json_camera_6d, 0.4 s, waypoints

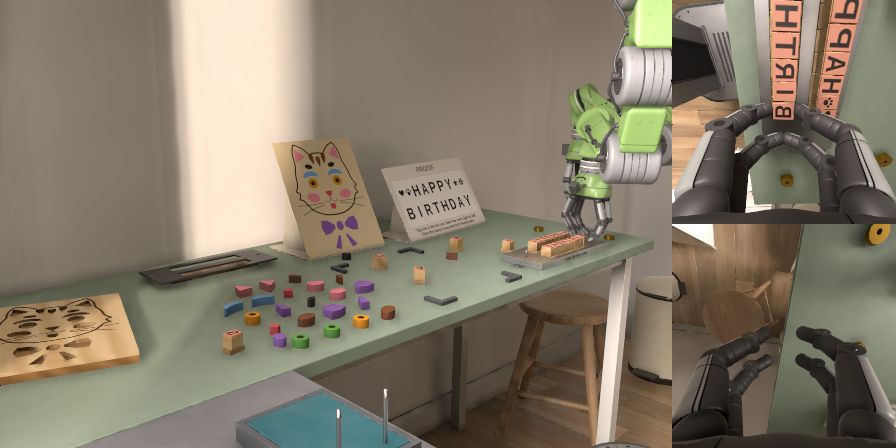R 671 -84 1835, 0 98 22, -62 17 -76, 27, tips 19 -22 146, 18 22 147, -18 21 147, -18 -22 147. L 593 25 1577, -2 97 24, -65 -19 73, 17, tips 19 15 146, 18 -18 146, -18 -5 142, -18 5 142. Base. Camera 1170, 0 -98 -22
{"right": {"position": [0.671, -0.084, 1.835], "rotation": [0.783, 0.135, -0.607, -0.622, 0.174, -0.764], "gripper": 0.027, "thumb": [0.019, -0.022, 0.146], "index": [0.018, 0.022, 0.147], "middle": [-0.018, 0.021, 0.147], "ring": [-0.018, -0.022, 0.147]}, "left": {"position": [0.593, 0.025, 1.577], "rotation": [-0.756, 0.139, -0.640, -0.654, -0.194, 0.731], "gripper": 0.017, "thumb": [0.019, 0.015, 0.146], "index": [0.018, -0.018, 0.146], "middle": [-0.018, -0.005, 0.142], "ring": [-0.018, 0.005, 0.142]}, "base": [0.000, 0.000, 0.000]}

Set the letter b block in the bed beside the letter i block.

{"right": {"position": [0.667, -0.082, 1.834], "rotation": [0.804, 0.128, -0.580, -0.594, 0.177, -0.785], "gripper": 0.027, "thumb": [0.019, -0.022, 0.146], "index": [0.018, 0.021, 0.147], "middle": [-0.018, 0.021, 0.147], "ring": [-0.018, -0.021, 0.147]}, "left": {"position": [0.593, 0.024, 1.577], "rotation": [-0.756, 0.141, -0.639, -0.654, -0.195, 0.731], "gripper": 0.003, "thumb": [0.019, 0.008, 0.143], "index": [0.018, -0.007, 0.142], "middle": [-0.018, 0.001, 0.139], "ring": [-0.018, -0.002, 0.139]}, "base": [0.000, 0.000, 0.000]}
